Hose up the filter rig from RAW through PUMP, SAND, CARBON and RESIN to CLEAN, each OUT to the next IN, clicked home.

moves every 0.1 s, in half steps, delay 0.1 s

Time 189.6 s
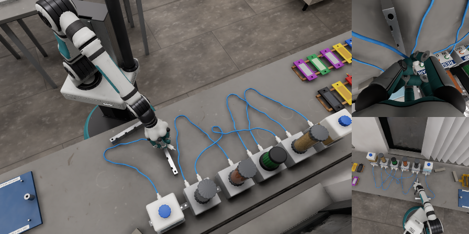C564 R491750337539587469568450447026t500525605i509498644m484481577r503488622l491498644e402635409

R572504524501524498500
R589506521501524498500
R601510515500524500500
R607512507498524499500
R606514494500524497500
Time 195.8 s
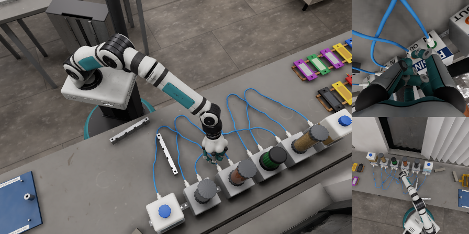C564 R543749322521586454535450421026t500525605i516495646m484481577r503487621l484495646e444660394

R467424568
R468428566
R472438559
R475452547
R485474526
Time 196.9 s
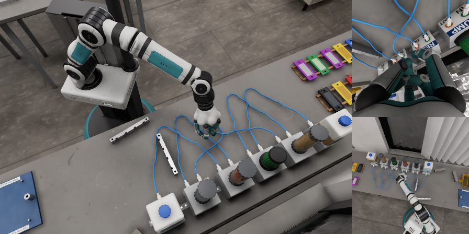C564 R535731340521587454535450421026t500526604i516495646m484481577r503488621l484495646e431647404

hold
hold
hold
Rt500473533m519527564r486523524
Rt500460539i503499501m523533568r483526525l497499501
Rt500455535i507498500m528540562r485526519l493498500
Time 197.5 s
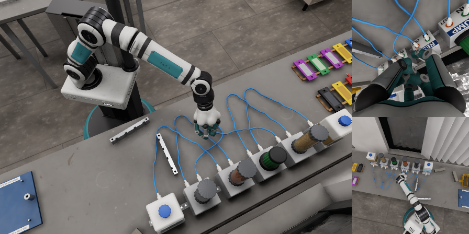C564 R535731339521587454535450421008t500508630i516495646m486486614r492499639l481494647e431647404

Rt500465517i510497500m524531528r491519507l493497499
Rt500479505i511496500m520524515r495512502l491497499
Rt500485501i511496500m516517506r494515501l489496500
Rt500488500i511496501m514515504r494514501l489496501
Rt500488500i511496501m512513502r493514501l489496501
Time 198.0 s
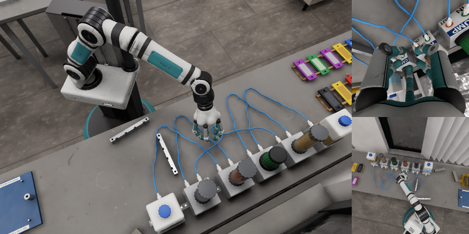C564 R535731339521587454535450421042t500469646i529490646m515523646r482523646l470490646e431647404

Rt500488500i512497500m509511500r492511500l489496500
Rt500488500i512497500m508510500r493510500l488496500
Rt500488500i512497500m507510500r493510500l488496500
Rt500489500i511496500m507510500r493510500l489496500
Rt500489500i511496500m507509500r493510500l489497500
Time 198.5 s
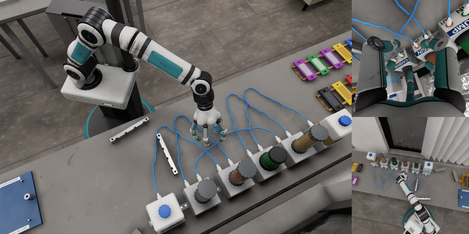C564 R535731339521587454535450421082t500451647i547485647m529540647r472539647l454485647e431647404

Rt500489500i511496500m507509500r493510500l489497500
Rt500489500i511496500m507509500r493509500l488497500
Rt500489500i511496500m507510500r493509500l489496500
Rt500488500i511496500m507510500r493509500l489496500
Rt500487500i511496500m507510500r493510500l489496500
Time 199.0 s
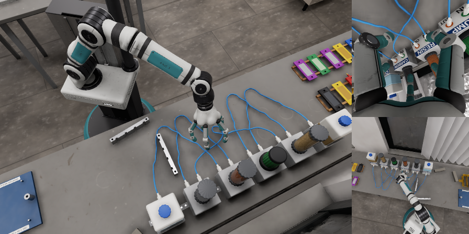C564 R535731339521587454535450421117t500433647i563479647m539554647r461553647l437480647e431647404

Rt500490500i511497500m507509500r493510500l489496500
Rt500491500i511497500m507509500r493509500l489496500
Rt500492500i511497499m507509499r493509499l489497499
Rt500491500i509497499m506509499r494509499l491497499
Ri507498500m504506500r496506500l493498500
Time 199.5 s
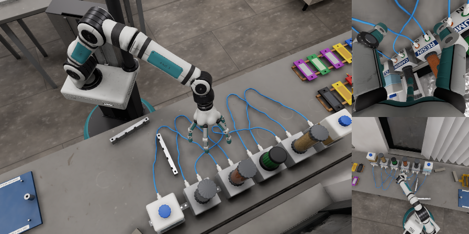C564 R535731339521587454535450421152t500416647i580474647m550568647r450568647l420474647e431647404

Rm502503500l496499500
Rt500497499i502499500
Rt500498500
hold
hold
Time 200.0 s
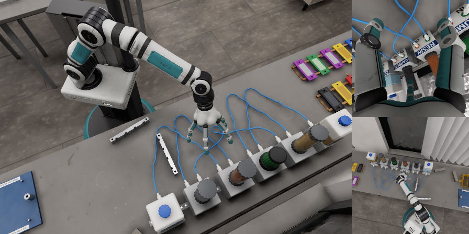C564 R535731339521587454535450421158t500410647i586472647m553573646r447573647l414472647e431647404

hold
hold
hold
hold
hold
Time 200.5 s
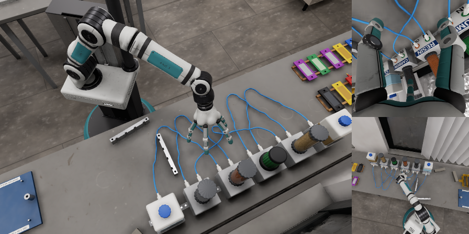C564 R535731339521587454535450421158t500410647i586472647m553573647r447573647l414472647e431647404

hold
hold
hold
hold
hold
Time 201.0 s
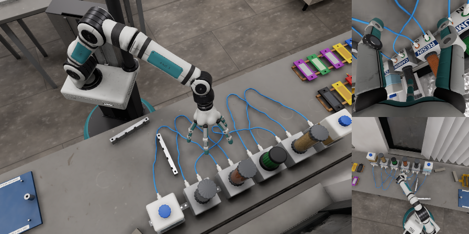C564 R535731339521587454535450421158t500410647i586472647m553573647r447573647l414472647e431647404

done
